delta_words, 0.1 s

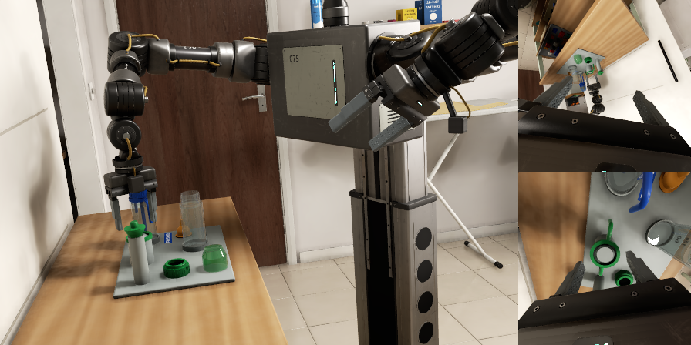R -326 402 1306, 0 100 0, 84 0 54, 75. L 144 170 919, -75 60 30, -61 -43 -66, 110. Camera 517, -2 23 97, 100 9 0

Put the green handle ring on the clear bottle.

R right 1 down 24 close 4 L right 0
